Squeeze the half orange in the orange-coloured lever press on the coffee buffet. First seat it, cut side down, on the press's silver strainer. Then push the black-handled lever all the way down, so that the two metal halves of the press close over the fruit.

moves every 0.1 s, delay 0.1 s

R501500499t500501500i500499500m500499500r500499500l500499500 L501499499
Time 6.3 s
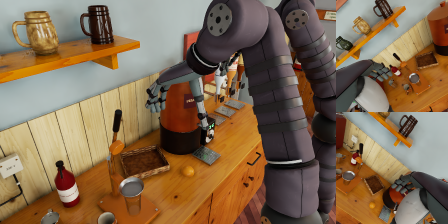C531 R560571426500600500425500566114t515476637i521609641m504609641r487610636l472611618e621596391 L508571366500600500575500434114t515524637i521391641m504391641r487390636l472389618e556595313

R499506502t500511502i500488500m500488500r500488500l501490503
R496515507t500512502l501488502
R492528514t500514501i500489500m500488500r500488500l500486501
R488540519t500507500m500495500r500495500l500496500 L501500500
R485549523501500501500t500505500i500495500m500495500r500495500l500496500
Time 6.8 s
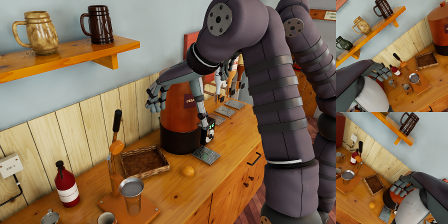C531 R559576429500600500425500566090t515491640i521596641m504596641r488596636l473595621e628596394 L508571366500600500575500434114t515524637i521391641m504391641r487390636l472389618e556596314

R482555526i500495500m500495500r500496500
R481558527t500506501i500498500m500499500l500498500
R481560528t500515501i500494500m500497500r500498500
R481560528500499501500t500499500i500499500m500499500
R481560528
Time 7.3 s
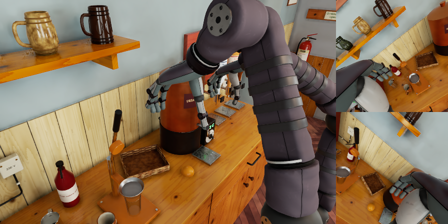C531 R551599440500600501425500566072t515503641i521588641m504591641r488591636l473593621e642600405 L508571366500600500575500434114t515524637i521391641m504391641r487390636l472389618e556595313

R481560527
R482561528501500501500e512507512
R483561527
R484562527501500502500
R484562526
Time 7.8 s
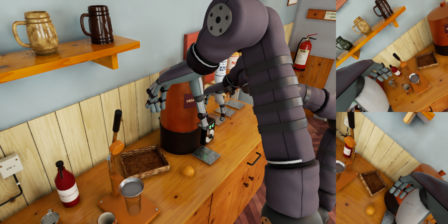C531 R544623452499600501424499565081t515494640i521590641m504590641r488591636l473593621e648603410 L508571366500600500575500434114t515524637i521391641m504391641r487390636l472389618e556595313

R485562526
R485562525
R486563525501500501500
R487563524
R488564524
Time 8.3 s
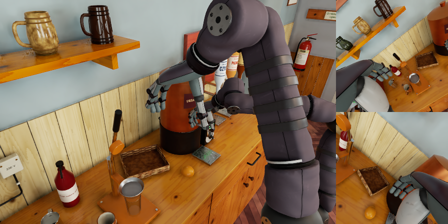C531 R537649462498600501424498565081t515494640i521590641m504590641r488591636l473593621e645602409 L508571366500600500575500434114t515524637i521391641m504391641r487390636l472389618e556595313

R489564523501500501500
R490565523
R491565522501500501500e452493485
R492565522
R493565522501500501500
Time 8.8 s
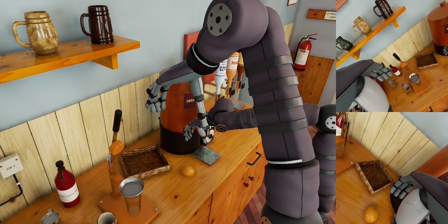C531 R533676471498600502424497565081t515494640i521590641m504590641r488591636l473593621e632598405 L508571366500600500575500434114t515524637i521391641m504391641r487390636l472389618e556595313

R493565522
R493566521501500501500
R493566520501500501500
R493562519
R494556517501500502500
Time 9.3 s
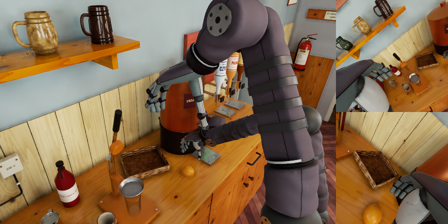C531 R530699479497600502424497565081t515494640i521590641m504590641r488591636l473593621e610600406 L508571366500600500575500434114t515524637i521391641m504391641r487390636l472389618e556595313

R495547514
R497538511
R498526507
R499515504
hold
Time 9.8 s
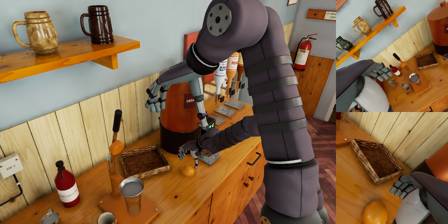C531 R528719485496600503424495565081t515494640i521590641m504590641r488591636l473593621e597607412 L508571366500600500575500434114t515524637i521391641m504391640r487390636l472389618e556595313

hold
hold
hold
hold
hold
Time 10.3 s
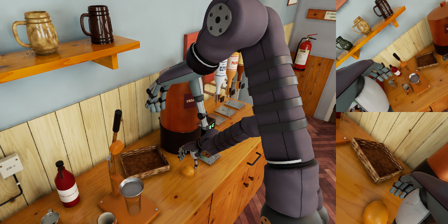C531 R528720486496600503424495565081t515494640i521590641m504590641r488591636l473593621e596608413 L508571366500600500575500434114t515524637i521391641m504391641r487390636l472389618e556595313

R501498499
hold
hold
R501498499
hold
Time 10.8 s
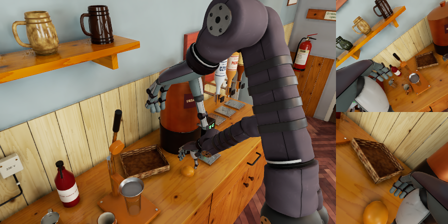C531 R528720486496600503424495565081t515494640i521590641m504590641r488591636l473593621e596608413 L508571366500600500575500434114t515524637i521391641m504391641r487390636l472389618e556595313

hold
R501499499
R501502499
R501510498
R501520497
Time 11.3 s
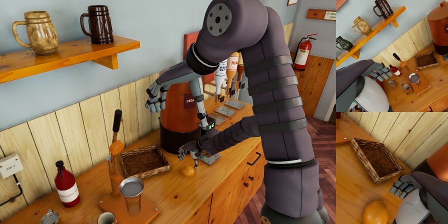C531 R528720486496600503424495565081t515494640i521590641m504590641r488591636l473593621e596607413 L508571366500600500575500434114t515524637i521391641m504391641r487390636l472389618e556595313

R501526496
R500527497
R500525497
R500521497
R500517497
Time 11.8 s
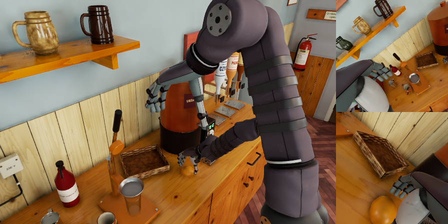C531 R528730485496600503424495565081t515494640i521590641m504590641r488591636l473593621e589611414 L508571366500600500575500434114t515524637i521391641m504391641r487390636l472389618e556595313

R501513498
R501508499
R501504499
hold
hold
